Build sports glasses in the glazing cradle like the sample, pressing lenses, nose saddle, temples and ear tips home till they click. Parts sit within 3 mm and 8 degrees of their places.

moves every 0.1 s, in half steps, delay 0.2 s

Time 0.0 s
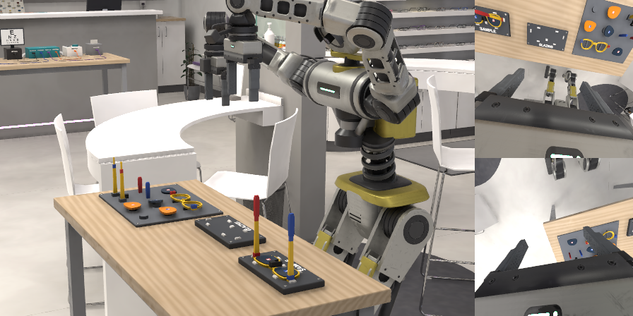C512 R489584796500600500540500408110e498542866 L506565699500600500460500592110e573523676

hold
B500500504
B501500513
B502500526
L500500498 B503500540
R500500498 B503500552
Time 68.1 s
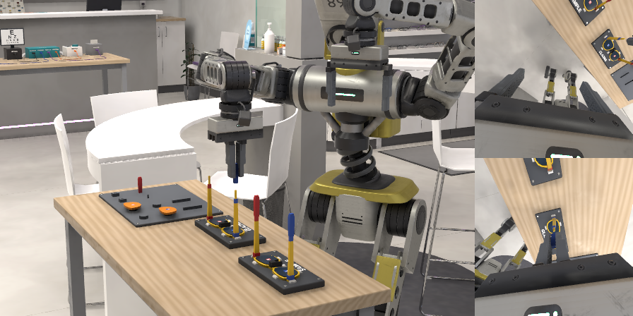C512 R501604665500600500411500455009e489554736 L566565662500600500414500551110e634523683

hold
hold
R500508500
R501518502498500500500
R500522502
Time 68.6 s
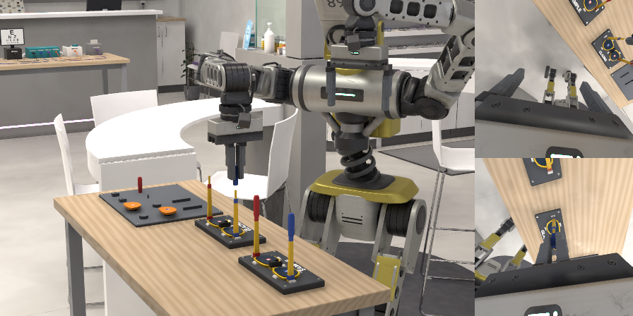C512 R501604665500600500411500455009e489554736 L566565662500600500414500551110e634523683

R498520500
R500522500
R502526500
R500526500
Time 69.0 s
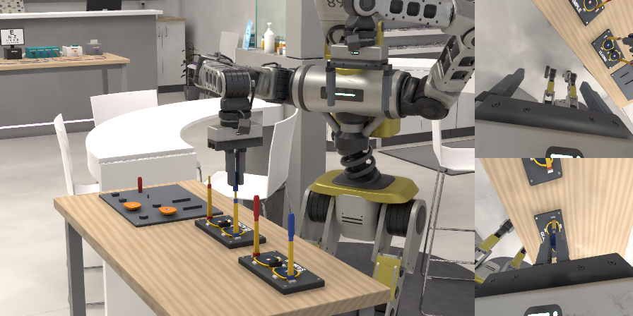C512 R501609665500600499411500455009e487556736 L566565662500600500414500551110e634523683

R500524500
R500530500
R500528500
R500530500
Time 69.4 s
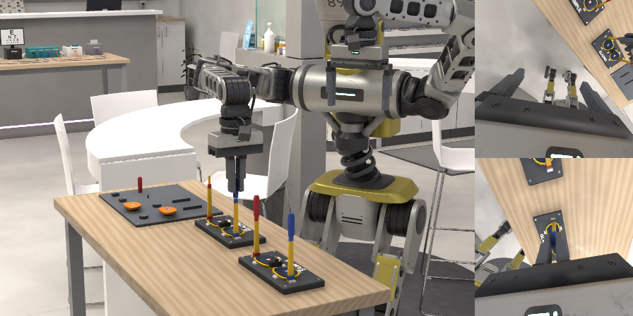C512 R502612665500600499411500455009e487558736 L566565662500600500414500551110e634523683

R500528500
R500520500
R500512500
R500506500
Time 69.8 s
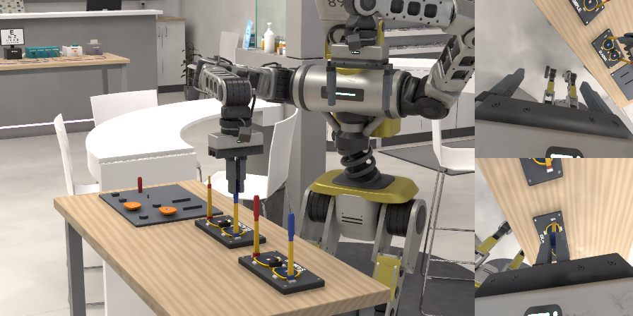C512 R502612665500600499410499455009e487558736 L566565662500600500414500551110e634523683

R500502500
hold
hold
R500500500500500500517
hold
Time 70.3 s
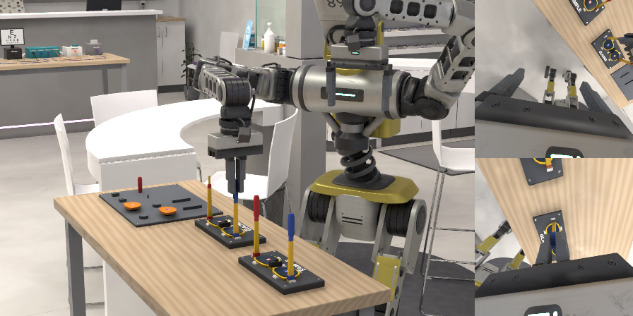C512 R501612665500600499411500455009e487558736 L566565662500600500414500551110e634523683

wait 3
R500500500
hold
hold
R500478500
R496456507
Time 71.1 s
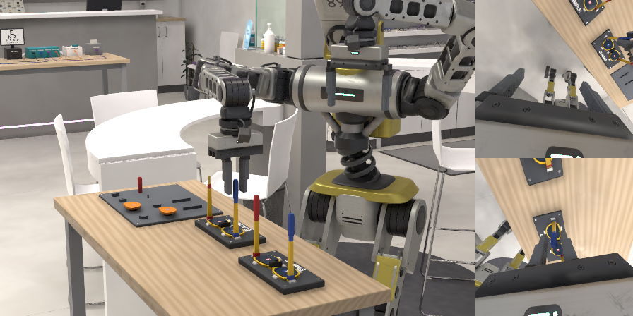C512 R501612665500600499411500455026e487558736 L566565662500600500414500551110e634523683

R476452537
R453466573
R434482597
R430496606502500500500e421488602
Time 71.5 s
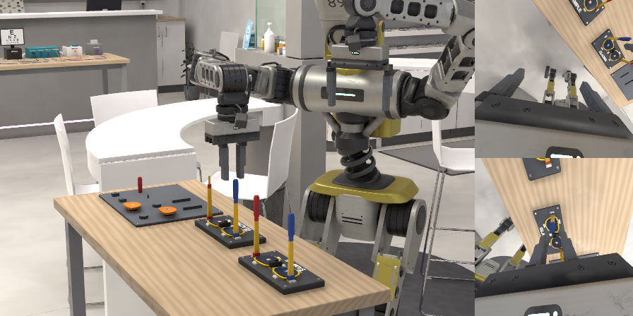C512 R495603675500600499411500455026e480553743 L566565662500600500414500551110e634523683

R429502610e429492608
R428506612
R426508611
R426510611
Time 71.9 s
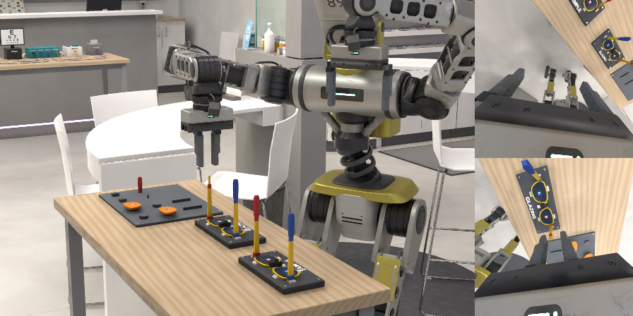C512 R481603696500600499411499455026e464552766 L566565662500600500414500551110e634523683

R429512610
R429514610
R429516610
R429518608
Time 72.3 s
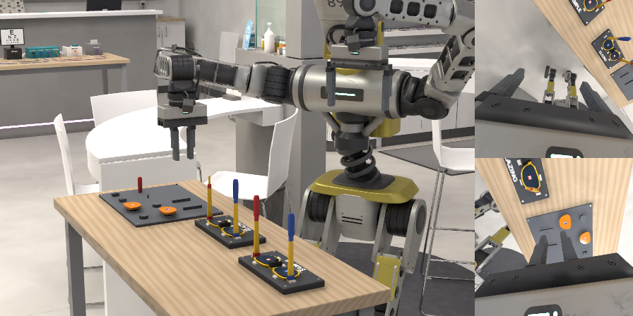C512 R464606722500600499411500455026e457557791 L566565662500600500414500551110e634523683

R429522608
R430526606
R430534604
R433540601
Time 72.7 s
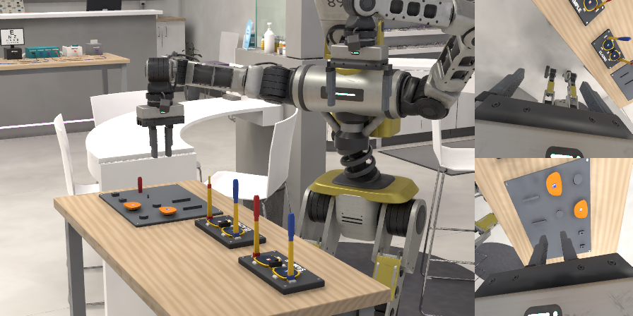C512 R449611745500600499411500455026e458565814 L566565662500600500414500551110e634523683

R445544585
R459544564
R474542539
R486538521
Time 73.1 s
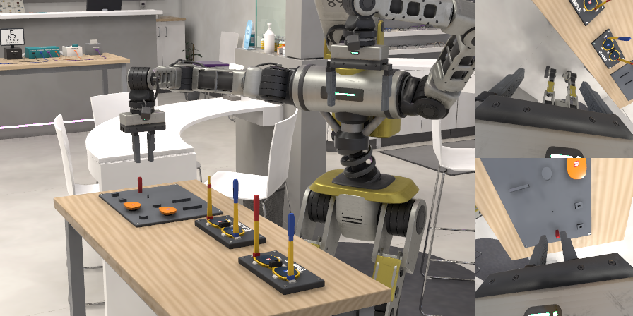C512 R439619761500600500411500455026e463571829 L566565662500600500414500551110e634523683

R494528509
R497518503
R500510500
R500506500
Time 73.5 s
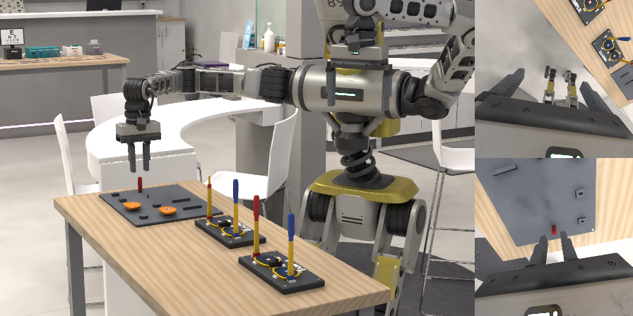C512 R437626764500600500411500455026e464572831 L566565662500600500414500551110e634523683

hold
hold
hold
R500518498
R500534498
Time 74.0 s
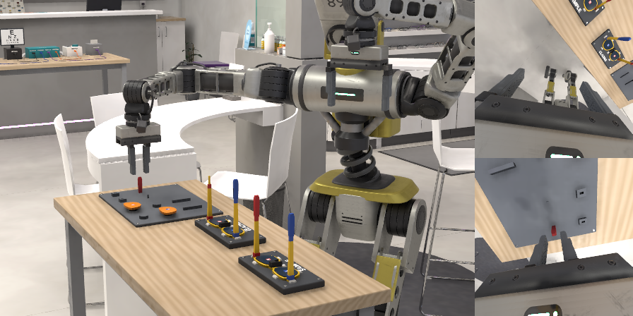C512 R437626764500600500411500455026e464572831 L566565662500600500414500551110e634523683

R500540498
R500534500
R500526500
R500516500
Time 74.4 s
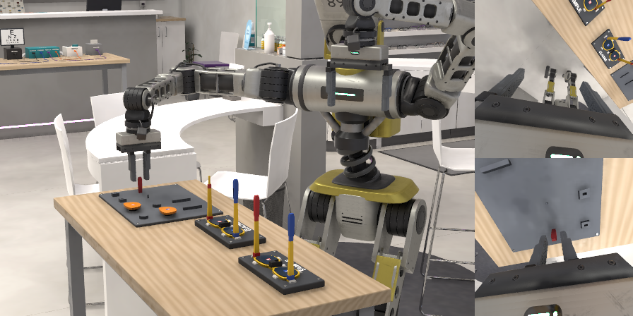C512 R437634763500600500411500455026e464572830 L566565662500600500414500551110e634523683

R500508500
R500504500
hold
hold
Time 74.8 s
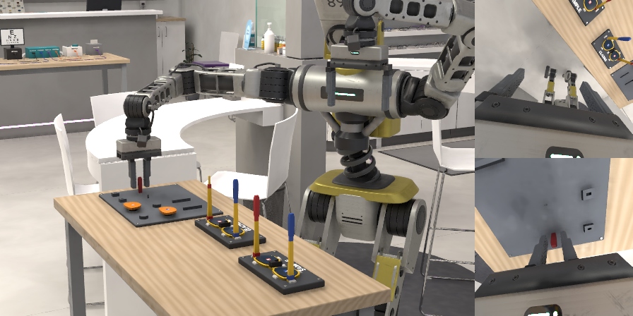C512 R437636763500600500411500455026e464572830 L566565662500600500414500551110e634523683

hold
R500500500502500500474
hold
R500500500500500500500
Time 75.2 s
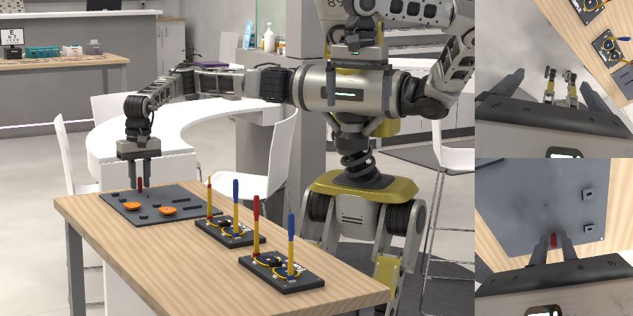C512 R437636763500600501411500455009e463572830 L566565662500600500414500551110e634523683

hold
hold
hold
R500478500
R502452499
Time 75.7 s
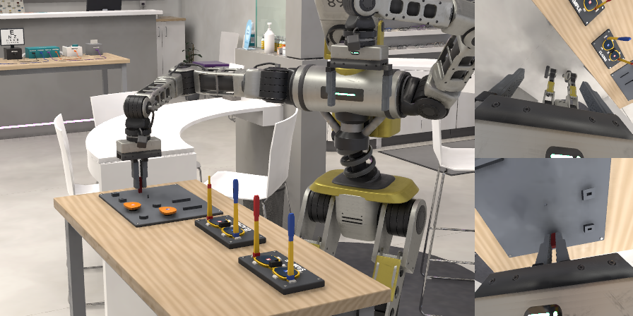C512 R437636763500600500411500455009e463572830 L566565662500600500414500551110e634523683

R509420488
R520400472
R539408444
R558432420e475466438 Le502500500
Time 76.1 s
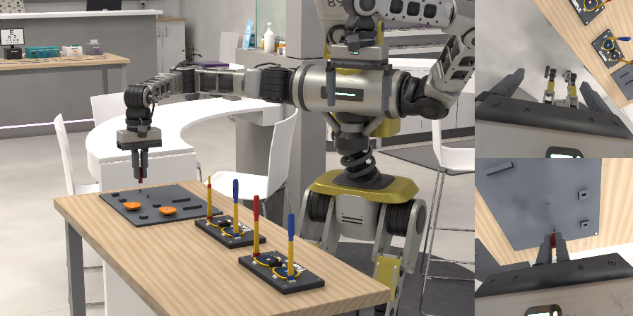C512 R438624762500600500410500455009e463571829 L566565662500600500414500551110e634523683

R569450406
R570458402
R575472401
R573476399
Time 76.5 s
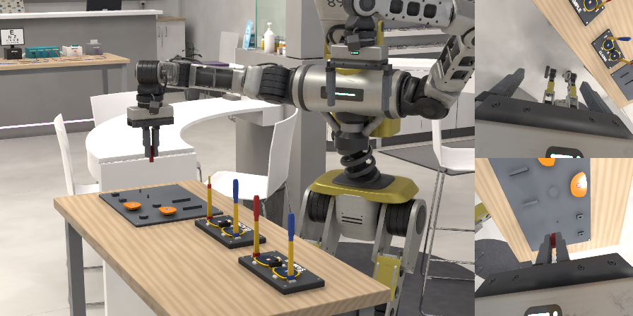C512 R452608742499600501411500455009e458563813 L566565662500600500414500551110e634523683

R574480397
R574482397e508460395
R576486397e517464393
R573488401
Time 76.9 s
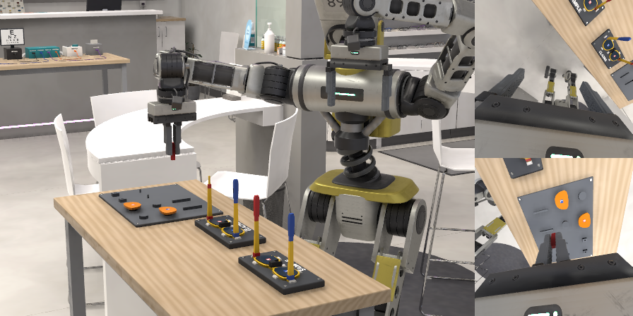C512 R466604723500600501411500455009e457556790 L566565662500600500414500551110e634523683

R563494413
R551498430
R538500448
R526502463
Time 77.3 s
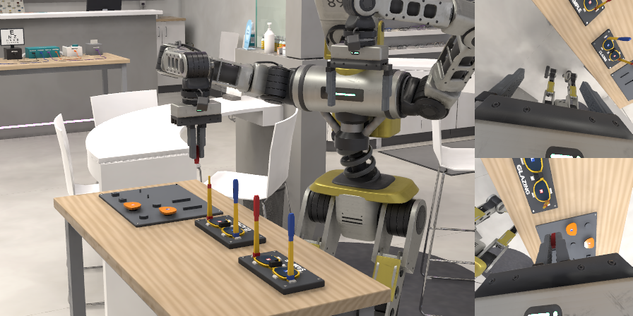C512 R481602703500600501411500455009e462552770 L566565662500600500414500551110e634523683

R516508479
R507512489
R501508496
R500504500
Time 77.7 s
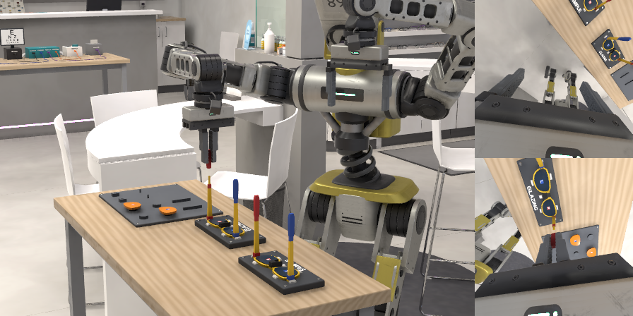C512 R486603696500600500411500455009e465552764 L566565662500600500414500551110e634523683

hold
hold
hold
R498508500
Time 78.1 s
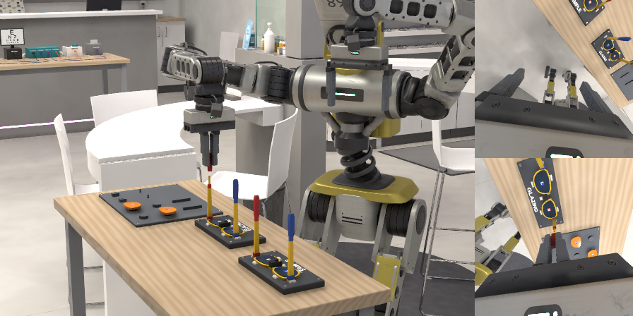C512 R486604696500600500411500455009e465552764 L566565662500600500414500551110e634523683

R498518501
R498522501
R500520500
R500522500
R500526500
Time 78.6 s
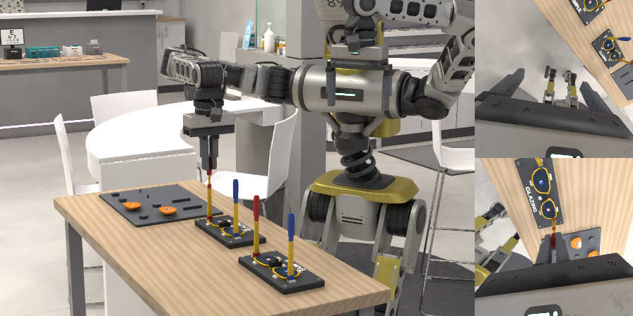C512 R486608696500600500411500455009e464554764 L566565662500600500414500551110e634523683

R500528502
R500526500
R500530502
R500528502
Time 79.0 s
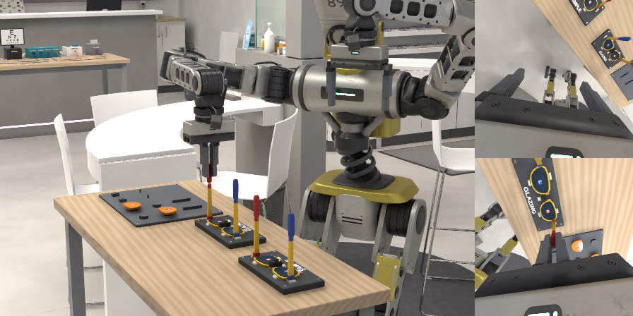C512 R486612696500600500411500455009e464556764 L566565662500600500414500551110e634523683

R500530502
R498528501
R498520501
R500512502
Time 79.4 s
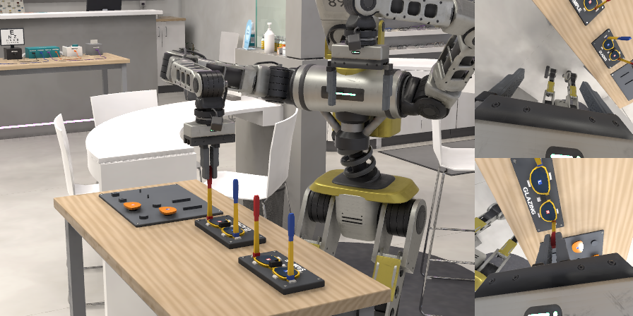C512 R486612696499600499411499455009e464556764 L566565662500600500414500551110e634523683

R500506502
R500502500e502492500
hold
R500500500
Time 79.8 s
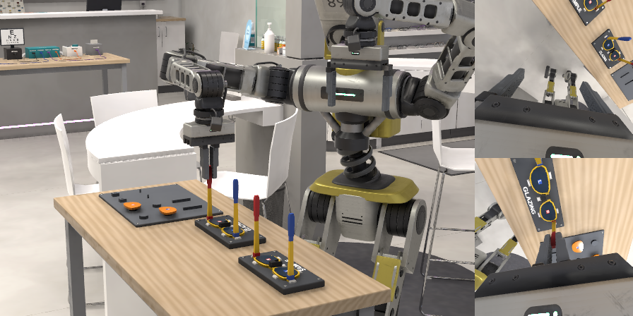C512 R486612696500600500411500455009e464555764 L566565662500600500414500551110e634523683

hold
hold
R500500500500500500517
hold
hold
